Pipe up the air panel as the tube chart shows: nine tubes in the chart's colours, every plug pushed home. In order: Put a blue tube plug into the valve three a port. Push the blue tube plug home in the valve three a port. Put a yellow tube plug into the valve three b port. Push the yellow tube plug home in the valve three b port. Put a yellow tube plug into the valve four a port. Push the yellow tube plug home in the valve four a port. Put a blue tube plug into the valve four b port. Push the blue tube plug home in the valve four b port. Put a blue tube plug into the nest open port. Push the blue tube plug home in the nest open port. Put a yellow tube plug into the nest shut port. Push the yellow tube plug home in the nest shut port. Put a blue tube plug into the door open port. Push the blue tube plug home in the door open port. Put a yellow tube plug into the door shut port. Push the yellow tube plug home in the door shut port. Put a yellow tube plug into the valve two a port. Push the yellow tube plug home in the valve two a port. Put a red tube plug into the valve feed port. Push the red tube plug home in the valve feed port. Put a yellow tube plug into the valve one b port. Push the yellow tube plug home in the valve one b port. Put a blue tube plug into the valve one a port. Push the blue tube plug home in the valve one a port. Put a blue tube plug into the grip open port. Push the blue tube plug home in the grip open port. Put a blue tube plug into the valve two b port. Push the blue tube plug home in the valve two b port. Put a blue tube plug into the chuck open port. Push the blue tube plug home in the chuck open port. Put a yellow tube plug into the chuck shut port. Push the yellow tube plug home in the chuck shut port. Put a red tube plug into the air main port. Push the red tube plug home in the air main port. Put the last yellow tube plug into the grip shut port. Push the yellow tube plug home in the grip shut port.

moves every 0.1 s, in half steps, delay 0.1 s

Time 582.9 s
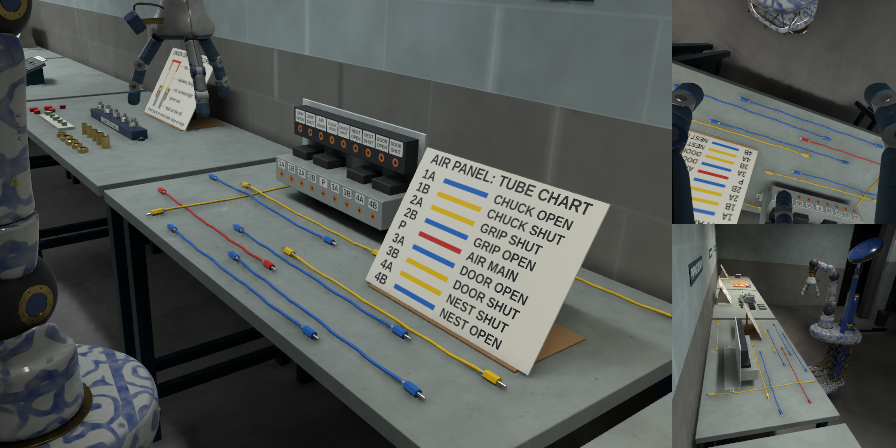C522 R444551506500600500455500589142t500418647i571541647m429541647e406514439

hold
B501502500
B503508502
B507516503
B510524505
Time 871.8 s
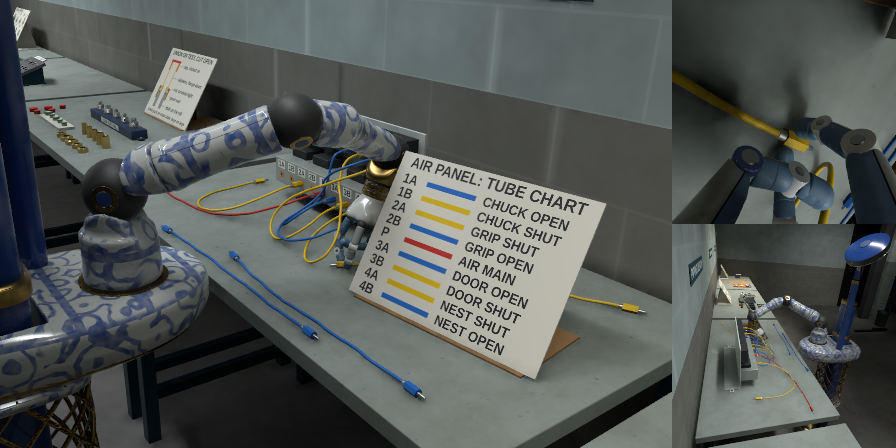C522 R511652584467593481411463473026t500529602i515508646m485509647e484566536

R502500499i481492488m518490488
Ri480496488m519493488
Ri479499488m520496488
hold
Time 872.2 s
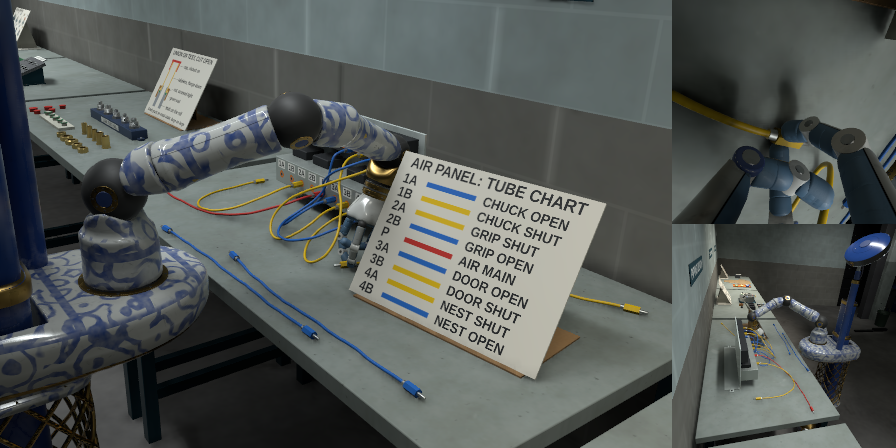C522 R511652584467593481411463473018t500528603i511500643m488501644e484566536

hold
Rt500500499
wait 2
R503496503
R506492506497500499500
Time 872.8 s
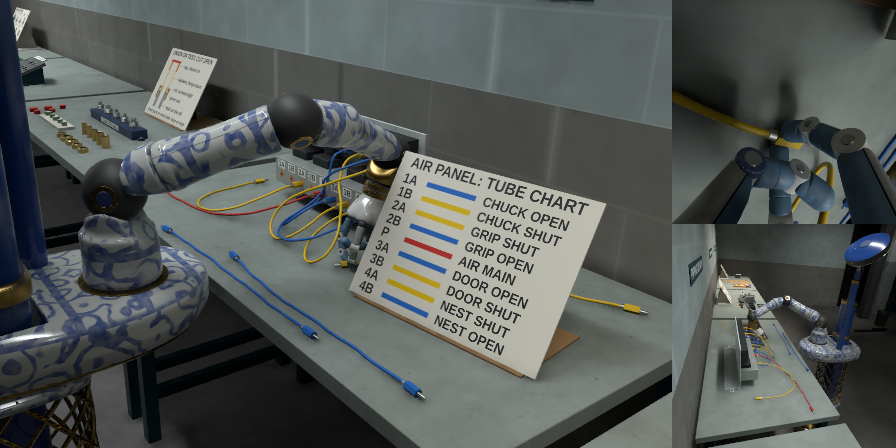C522 R511651584467593481411463473018t500528602i511500643m488501644e484566537

R515482512495500498500
R523472517494500496500
R528460520496500495500
R533450520498500494500
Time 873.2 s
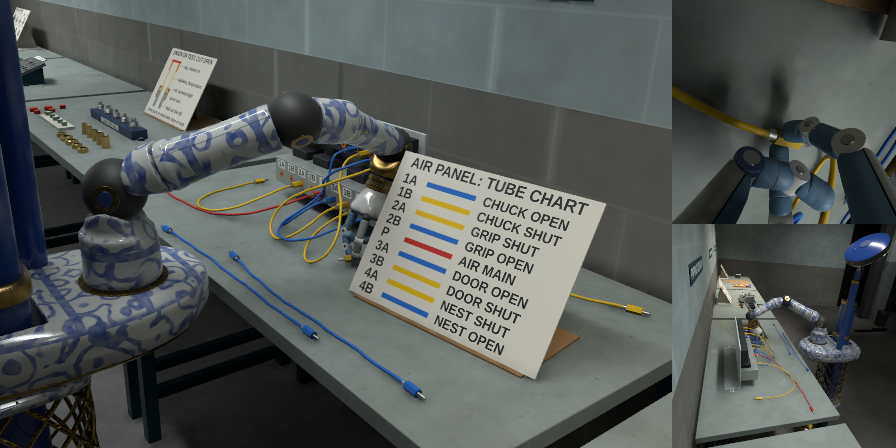C522 R515647587469593478410464474018t500528602i510500643m488501644e483566542

R530440519498498494500
R523434517495494491500e491488529
R514430516492490488500
R506428517488486485500
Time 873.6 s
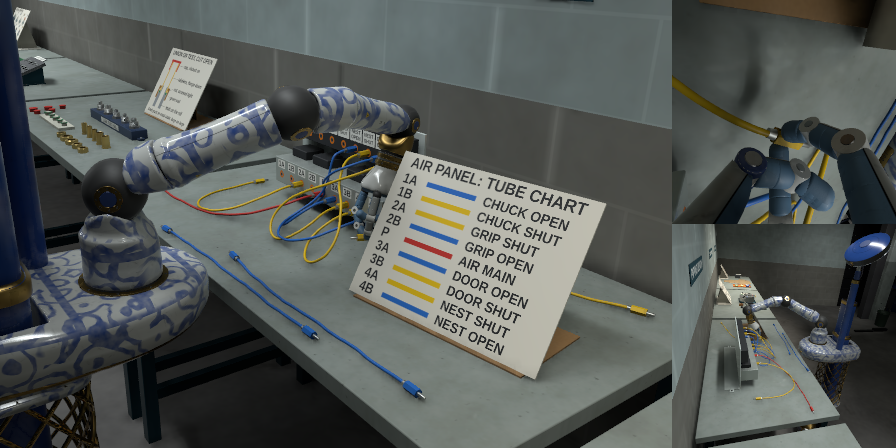C522 R520634591475594476409468472018t500528602i510500643m488501644e481563548

R499428515486484484500
R493428511484484484500
R487430505488492485500
R478432499495504485500
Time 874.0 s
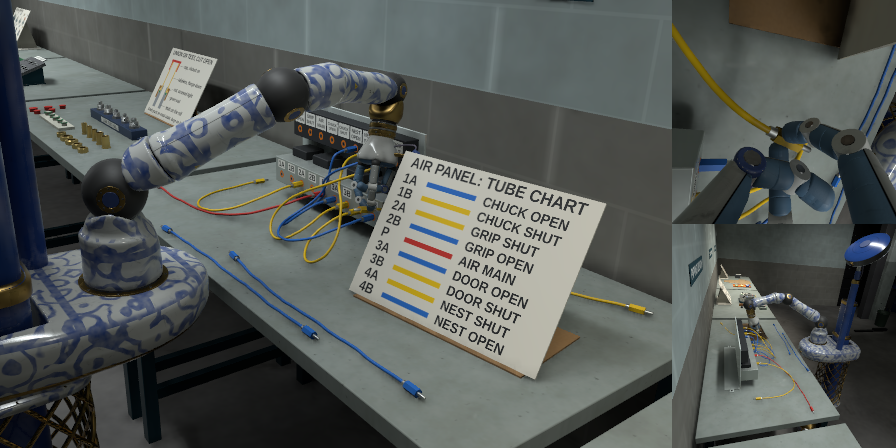C522 R520619593488593465409475465017t500528601i510502643m488501644e475555553

R467436490497510484500
R459444485500514487500
R449462480508524497500
R438482475516536509500e478462438
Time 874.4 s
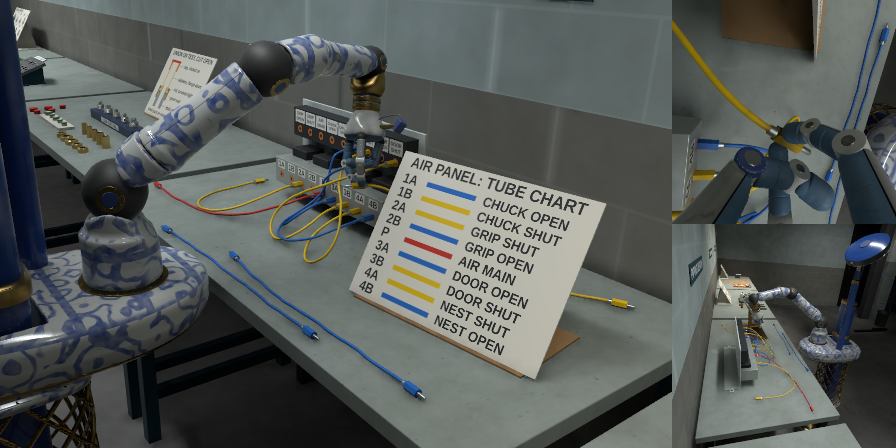C522 R513607591495593465405485473017t500528602i510502643m488501644e468542546

R421504468524546513500e472460419
R406518467528550514500
R396528475529552515500
R396532487525552517500
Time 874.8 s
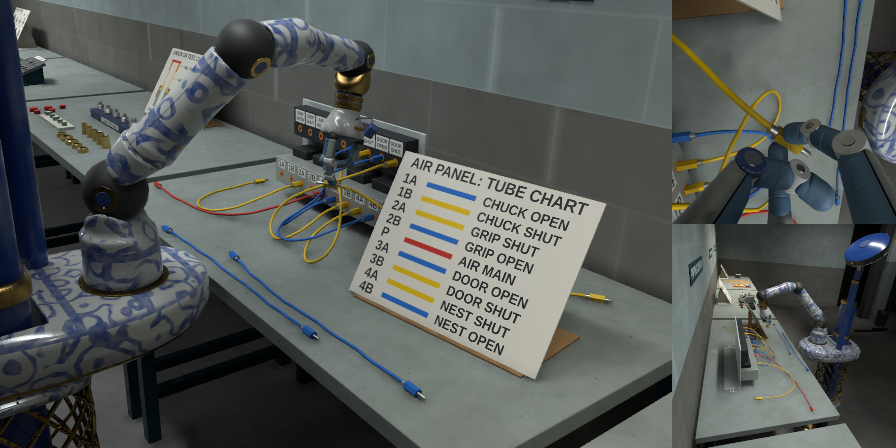C522 R495609585480597484402480501017t500528601i509502643m488500644e458533529

R400538505519548512500
R402542521515544506500
R404544535510540505500
R407546543508536506500
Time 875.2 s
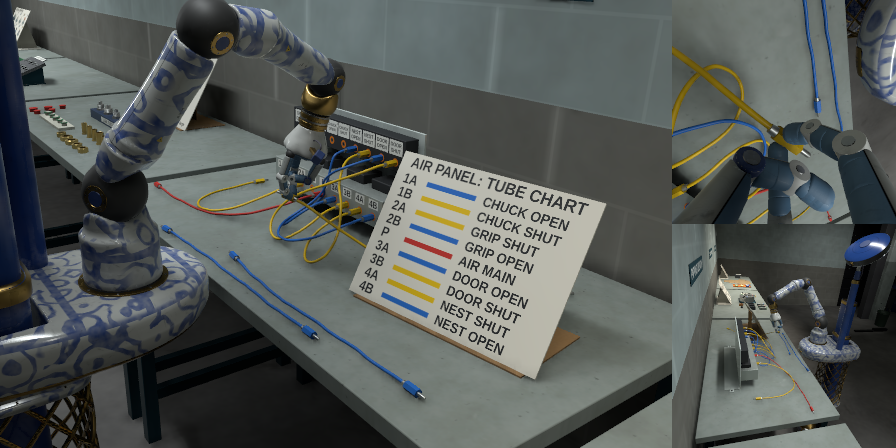C522 R477616587473596502407473526017t500528601i509502643m488500644e449526524

R410546546508534506500
R409544549510534505500
R408540551508532504500
R409536555508530504500
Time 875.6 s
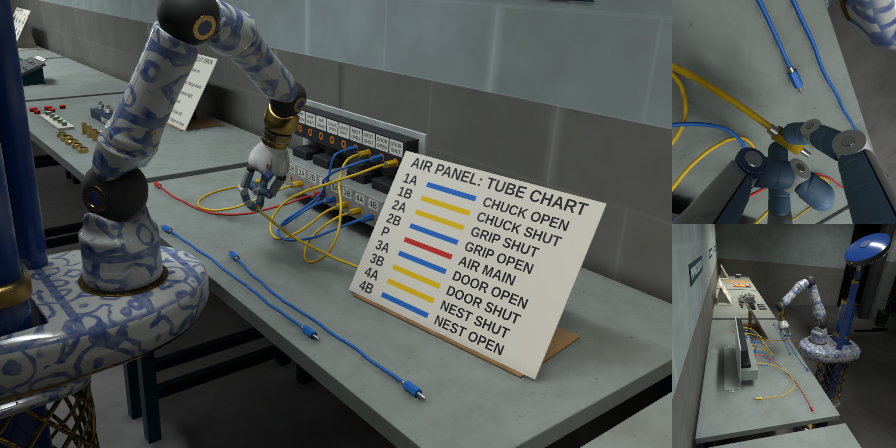C522 R455627597472595515419468549017t500528602i509502643m488500644e441522529

R409528561505528502500
R410522565503524503500
R410518569503522501500
R412516571503522501500
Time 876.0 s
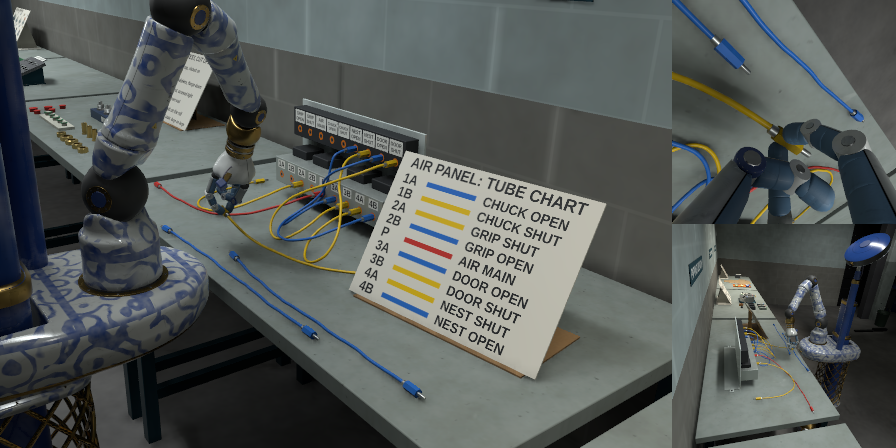C522 R436633610475594522430467563017t500528601i509502643m488500644e437520539

R411512573503522501500
R412512575503522501500
R415510578503522501500
R418508581501524502500
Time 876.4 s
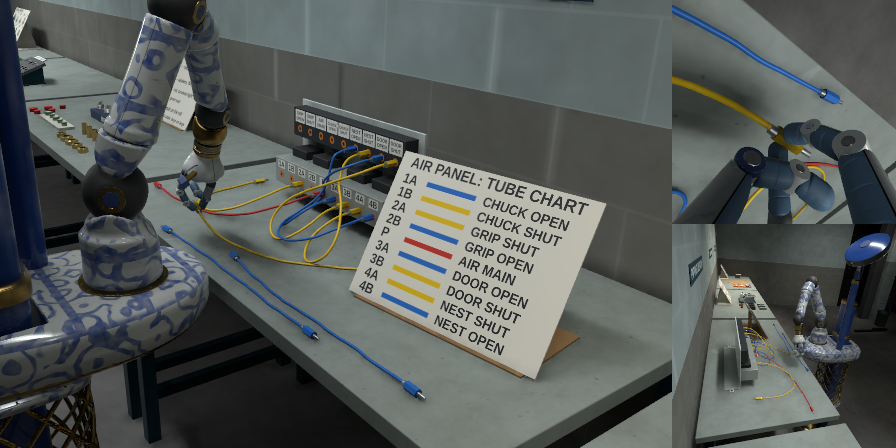C522 R421636623478594525439467572017t500528602i509502643m488500644e434520549

R421506584500534500500
R425504589497546499500
R429500594499554498500
R436498596499556498500
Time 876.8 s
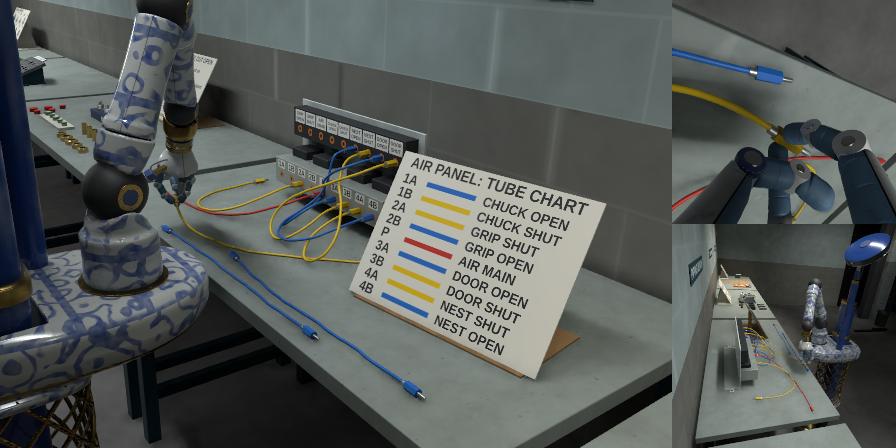C522 R405637640485595529458468585017t500528602i509502643m488500644e424522564

R441494599502558499500
R450492600504562499500
R469490593504568499500
R490488582502574499500
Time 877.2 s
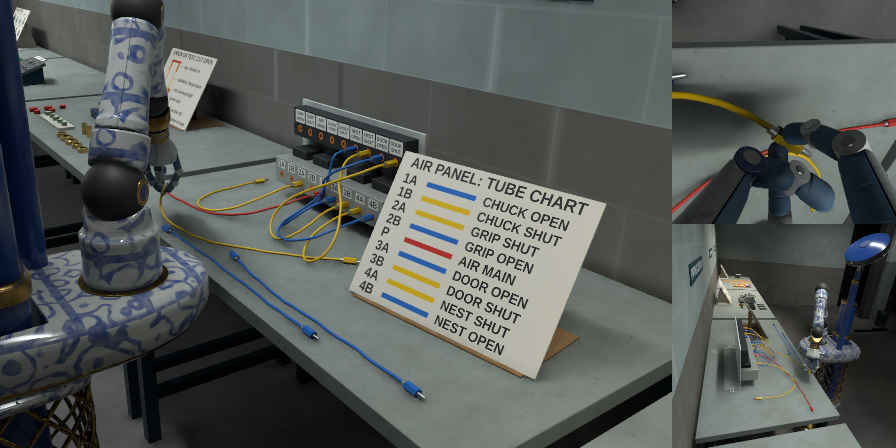C522 R393636660498595532496468595017t500528601i509502643m488501644e408526578

R512486564498578501500
R528486552496578501500
R542486541498576501500
R552484533499576498500
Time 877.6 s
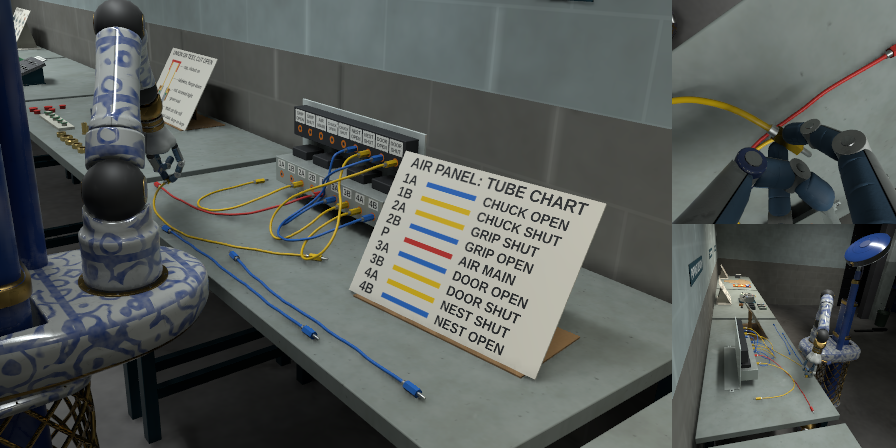C522 R395634673513596526546471584017t500528602i509502643m488501644e397533588

R560484526502576495500
R567486521504572492500
R577490514504556492500
R589492507502534495500
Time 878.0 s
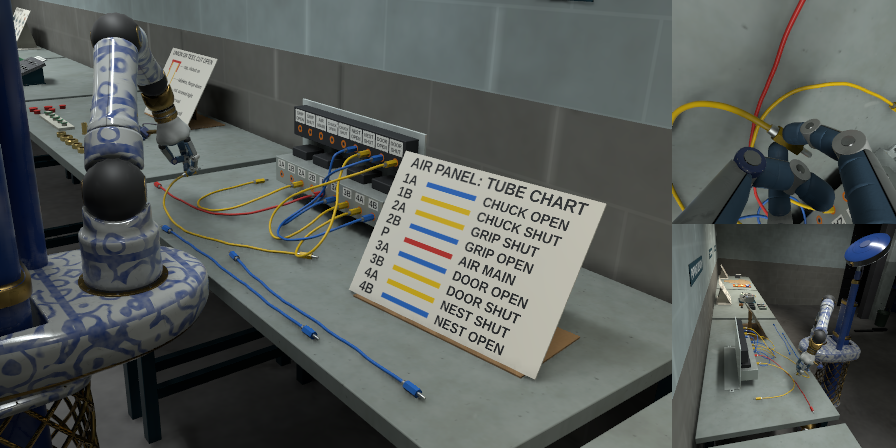C522 R407631679527595515582469548017t500528601i509502643m488500644e394540594

R603494498502508499500
R611498489499488503500
R612502482499478503500
R612504480499476503500
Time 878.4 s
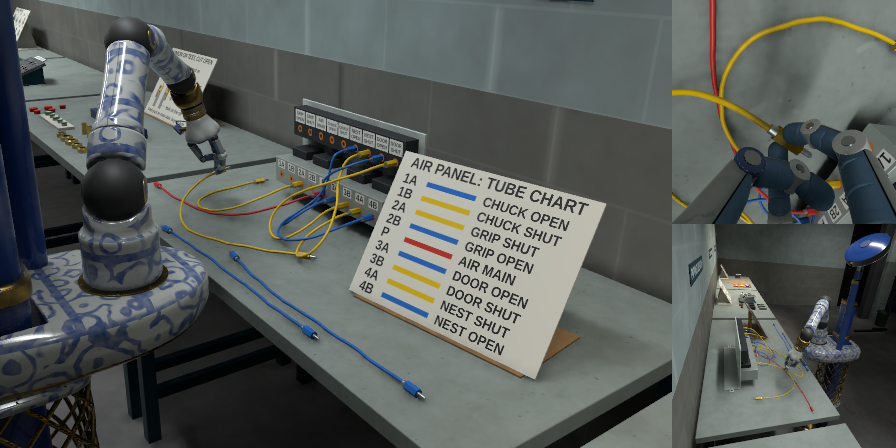C522 R428630679529595513586468539017t500528602i509502643m488500644e401541596

R610506483499476503500
R608510488499476503500
R594522503501484502500
R576532518
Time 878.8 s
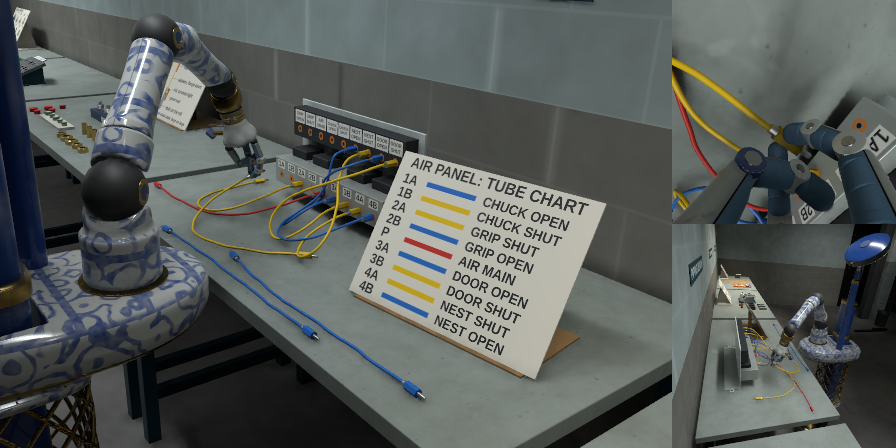C522 R453632676524596517578470555017t500528601i509503643m488500644e418541595

R548530522
R529520515
R513508508
hold
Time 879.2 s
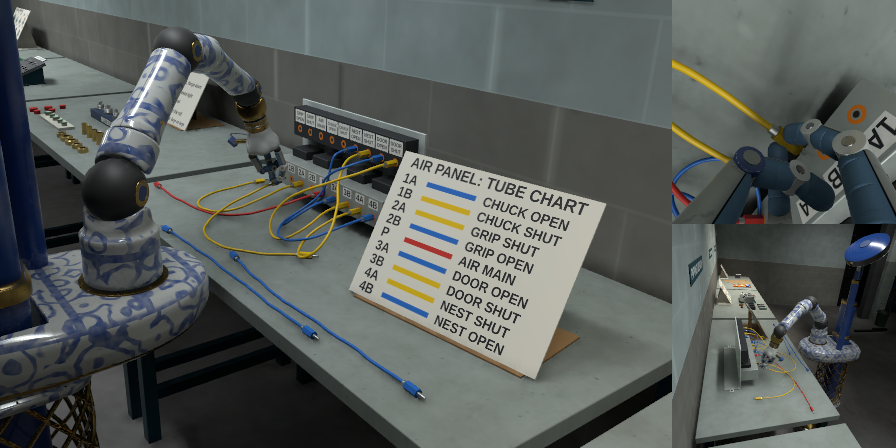C522 R463637680524596517578471556017t500528601i509503643m488500644e423547599

hold
hold
hold
hold
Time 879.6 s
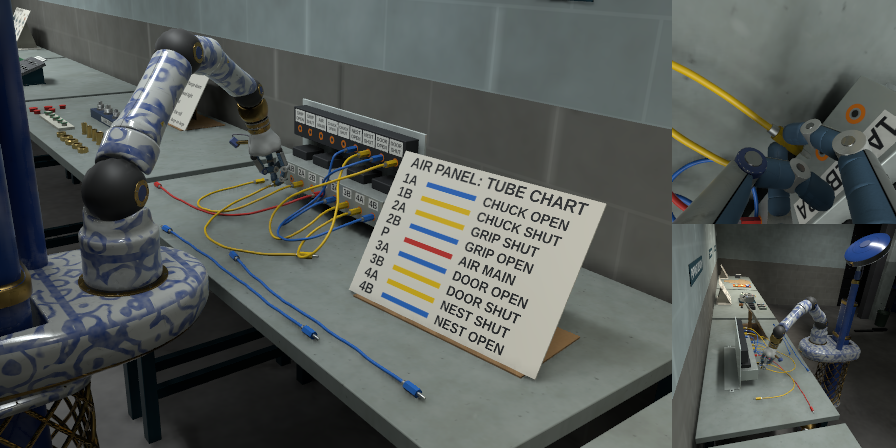C522 R463637680524596518578470556017t500528602i509503643m488500644e423547599

R503500503498492505500
R507502508493484511500
R512504511494484513500
R512502511497490510500
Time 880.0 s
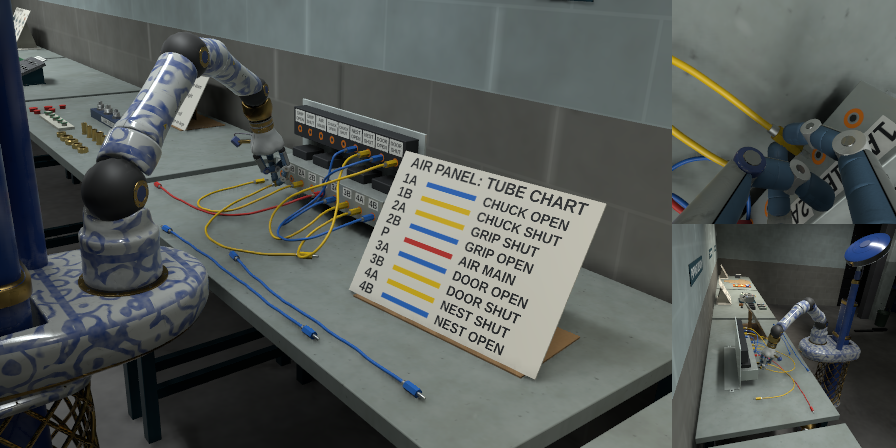C522 R464637681518597516575476562017t500528601i509503643m488500644e426548599

R509500507498494505500
R508500506
R506500504
R506500504
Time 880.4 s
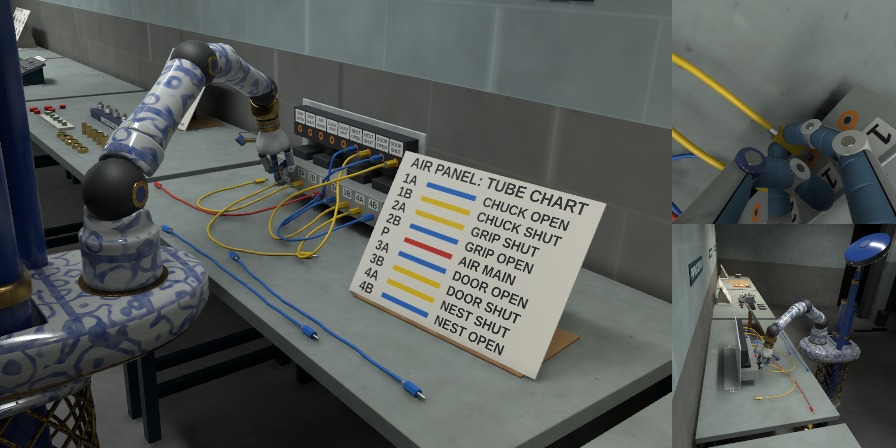C522 R465638683514598515573479565017t500528602i509503643m488500644e430552601

hold
hold
hold
R501496497
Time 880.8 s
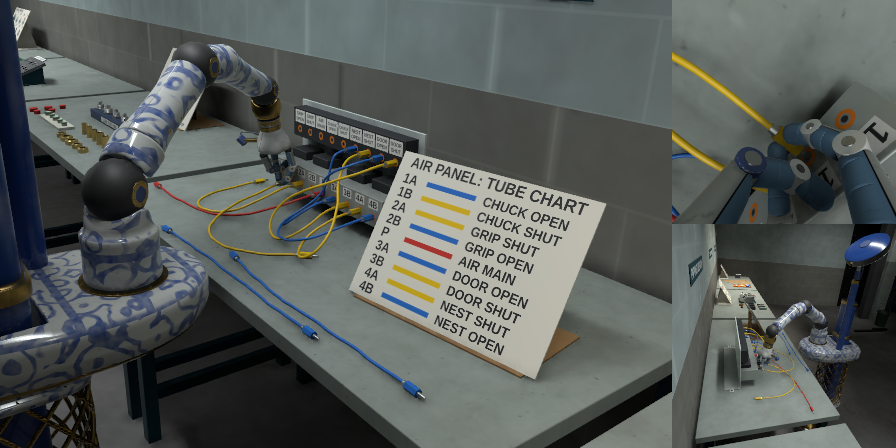C522 R466638684514598515573479565017t500528601i509503643m488500643e430553601

R503492497
R505490496
R506490498
R506492498
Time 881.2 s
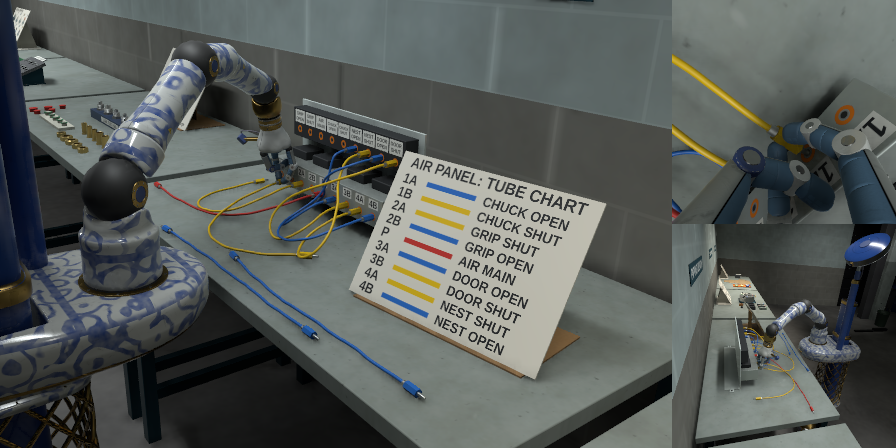C522 R466637683514598515573479565017t500528601i510502643m488500643e430553601

R504494501
R507496502
R508498504
R508498504
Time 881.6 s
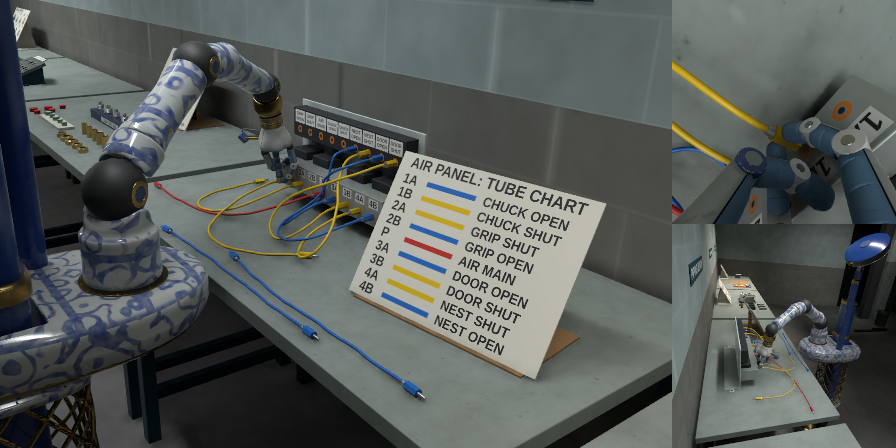C522 R467636683514598515573479565017t500528602i510501643m489499643e431553601

R508498504
R510498505
R510500505503502497500
R504500501509506489500
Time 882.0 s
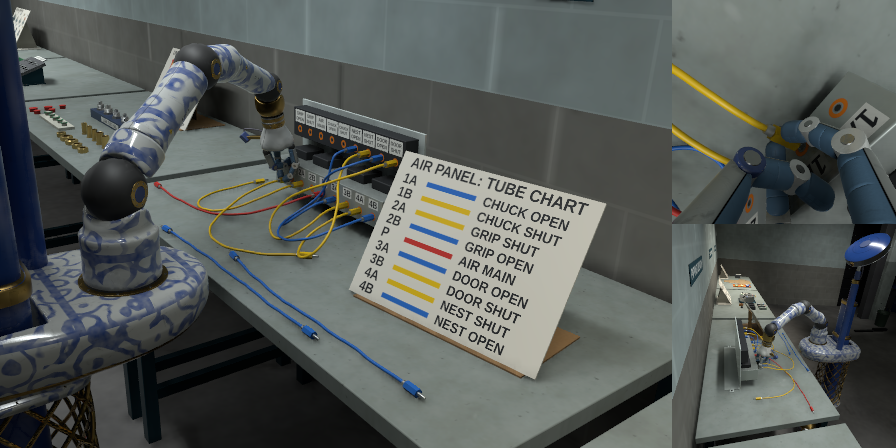C522 R468636684514598515573479565017t500528601i510500643m489498642e431554601

R497500497516508478500t500500501
R494500496520510472500
R494498496520510472500t500500501
R495498498513508483500t500500499
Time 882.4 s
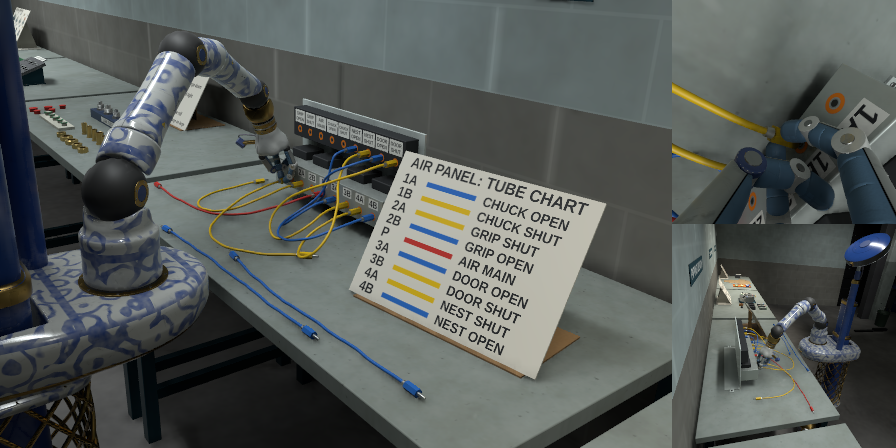C522 R468636684532591526572459556018t500528602i511500643m489498643e421546599

hold
Rm520499489
R499496498499500498500
hold
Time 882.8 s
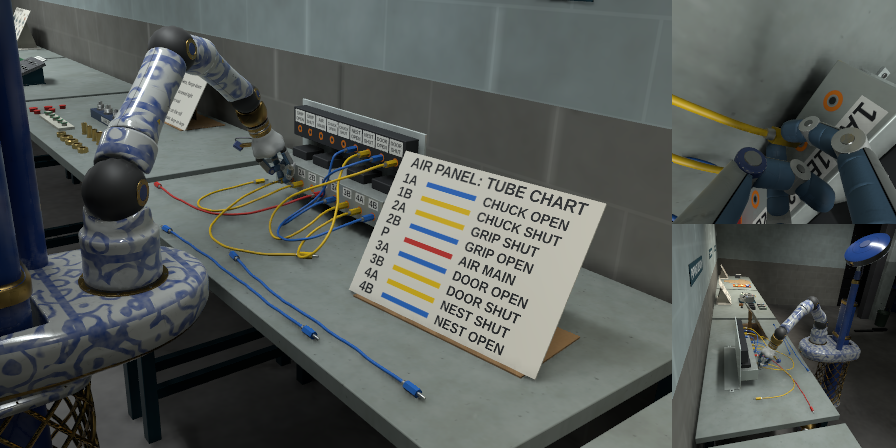C522 R468636684535590527572456554018t500528601i511500643m489498643e419545598

hold
Rt500500502i499503498m501503498
Ri509505499m491505499
Rt500500501
Ri509505498m491505498
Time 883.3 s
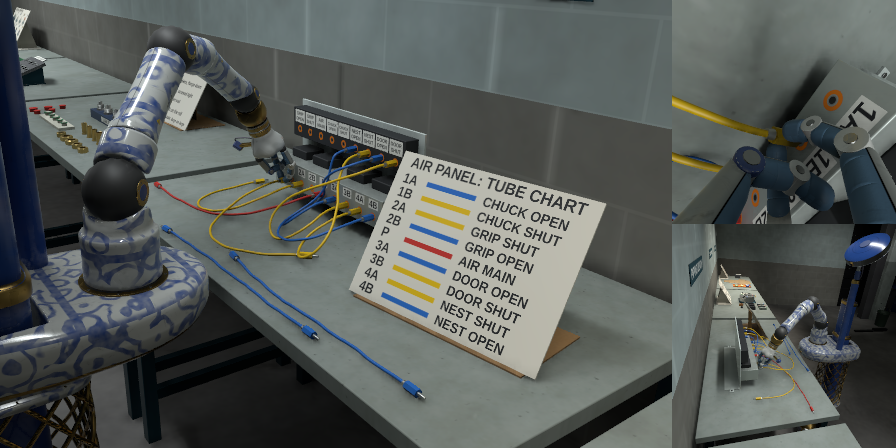C522 R468636684535590527572456554022t500528603i514503642m485501642e419545598

Rt500500498i505505502m495506502
Ri500504504m500505504
Ri496502504m504503504
Ri496501503m504502503
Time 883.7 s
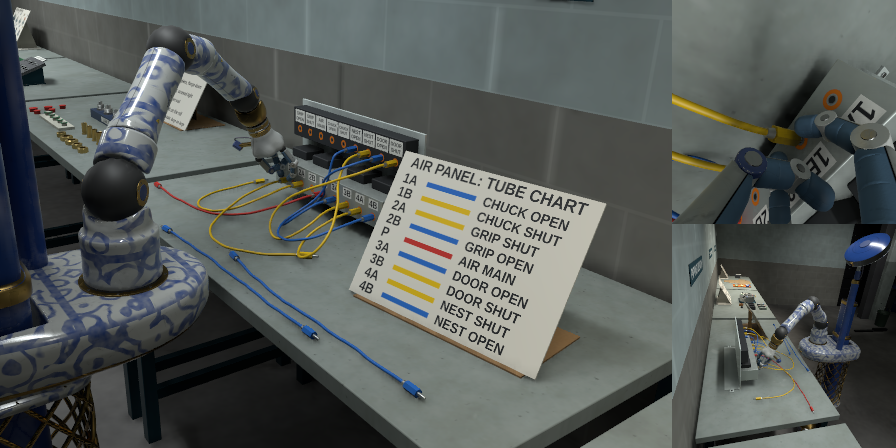C522 R468636684535590527572456554032t500528601i520508644m479508644e419545598

Rt500500501i497501502
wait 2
Rt500500501
R499500498
R489504493503502497500
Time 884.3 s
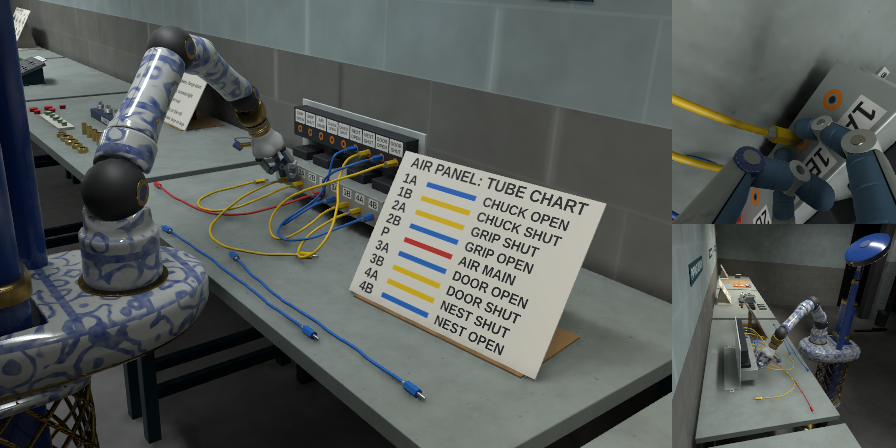C522 R468636684535590527572456554029t500529602i517509647m483509646e419545598

R481506488506502492500
R478506486507504489500
R482506489506504492500
hold
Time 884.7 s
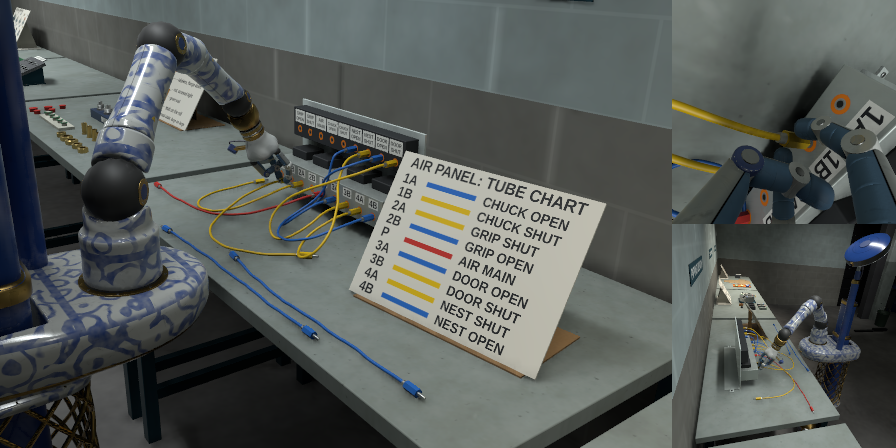C522 R465637682540587529570451551029t500529603i517510647m483509646e414543598

R497500497
hold
hold
Ri492495500m509496501
Ri485491493m515492494
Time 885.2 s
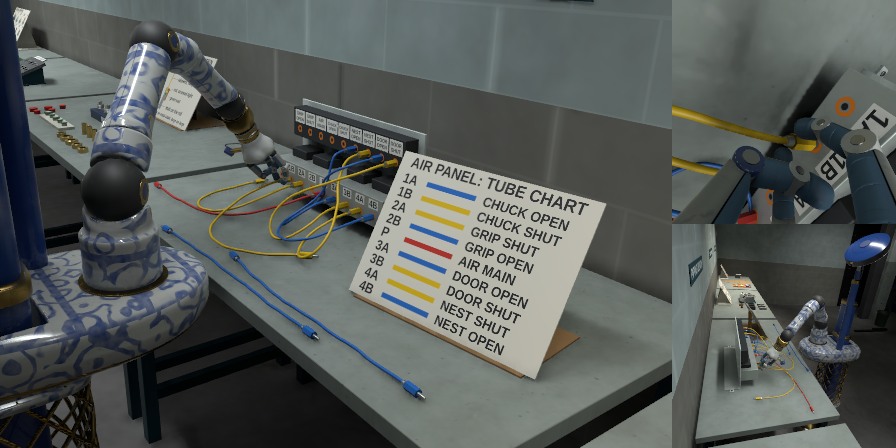C522 R463638681542586530570449550029t500529603i516509647m483509646e411543598

Ri484491492m516491493
Ri481491488m519491488
Ri481493488m519493488
Ri481495488m520495488
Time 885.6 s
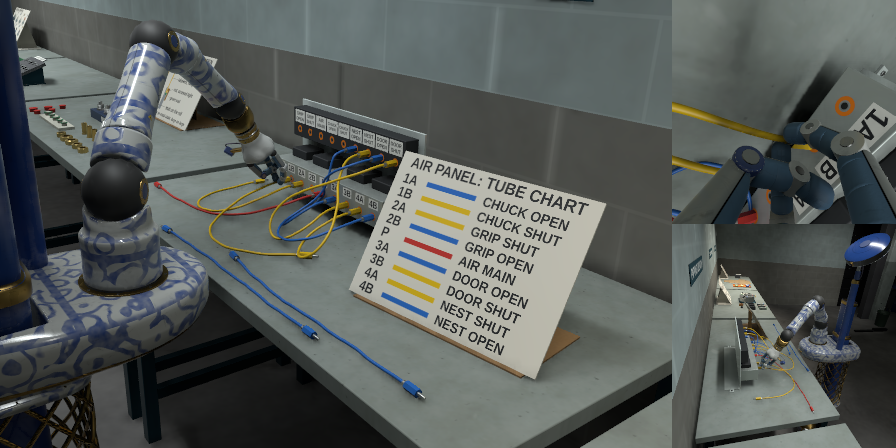C522 R464637681542586530570449550016t500528603i509502644m490503645e411543598

hold
hold
Rt500500499m519497489
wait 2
R505500502
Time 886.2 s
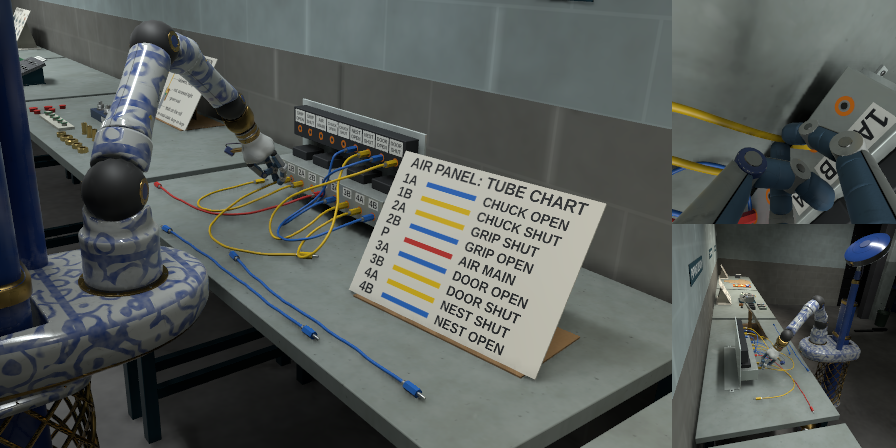C522 R464637681542586530570449550015t500529602i508502644m490502644e411543598

R511498509
R517498511
R521500512
R524500513t500500501i483501491m519503491
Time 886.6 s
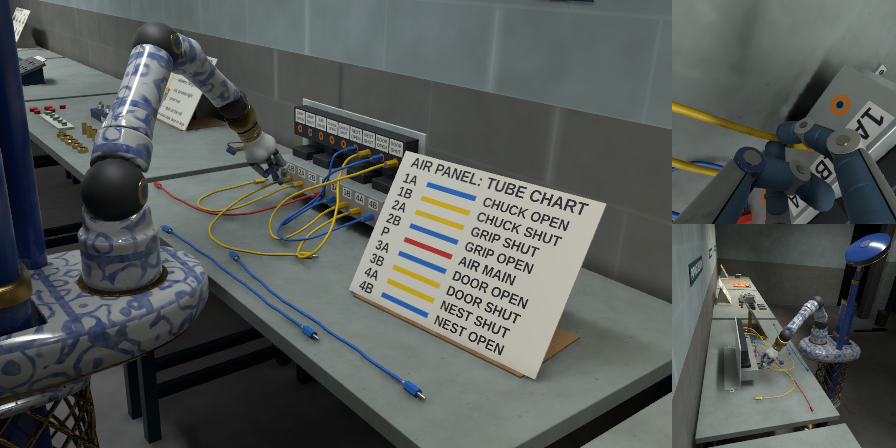C522 R465637682541586530570449550016t500529602i508496641m490496642e412544598

R524500515i483504493m518506493
R524500515i484507495m517508495
R524502515t500500499i482506493m519508494
R524502513t500500498m520509494
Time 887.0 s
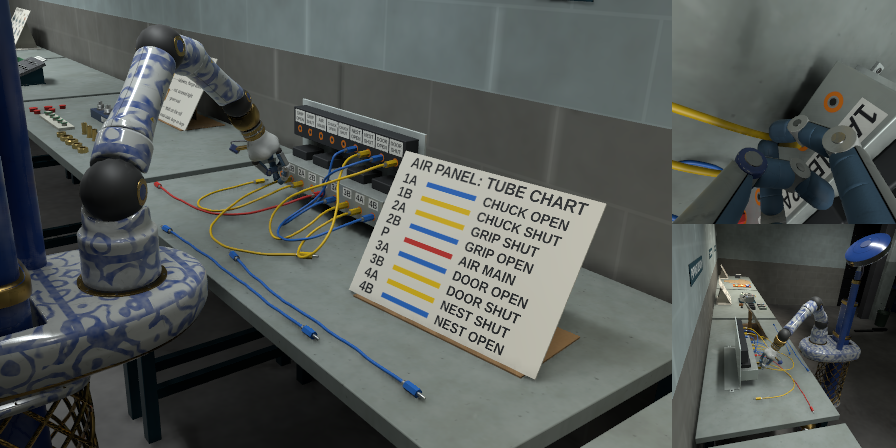C522 R467637684541586529570449550021t500528603i508490639m489490640e414545599

hold
hold
hold
R515506507501500497500
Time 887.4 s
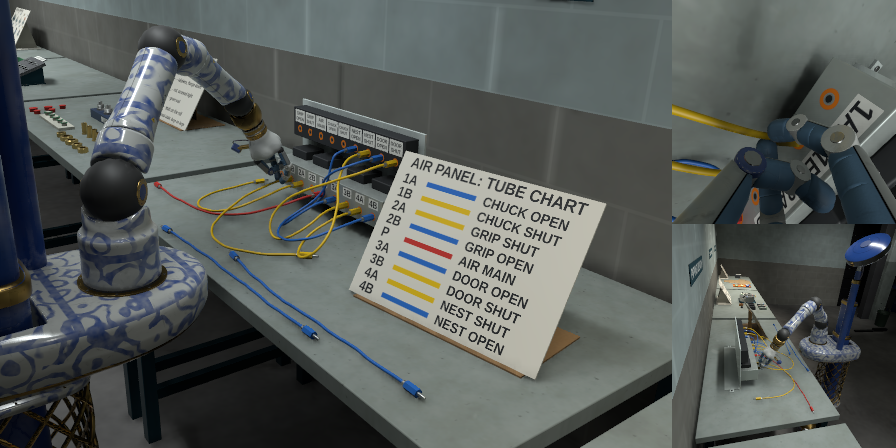C522 R468636684541586530570449550022t500529601i508489639m490489639e415546599

hold
R517504507
R518502509
hold
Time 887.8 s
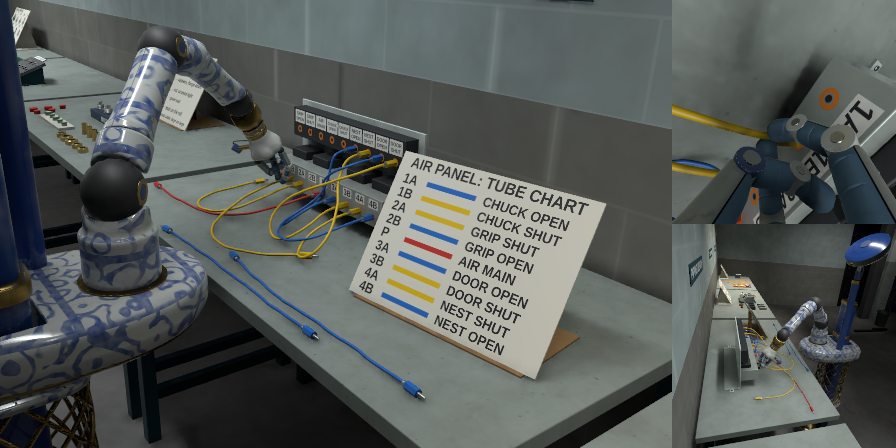C522 R468636684541586530570449550022t500528601i508489639m490488639e415546599

hold
hold
R504506499
R493508492
R488508489
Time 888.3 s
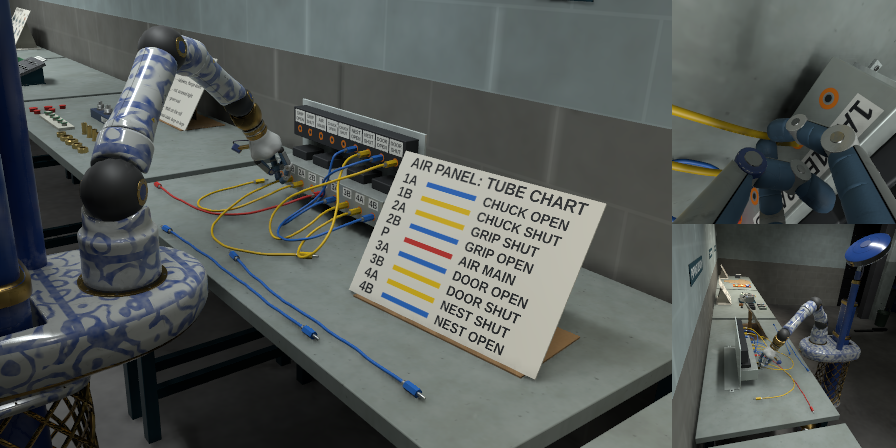C522 R468636684542586530570449550021t500529601i508490639m490490640e415545599

R489506491
R494506494
Rt500500502
Ri481497489m519499490
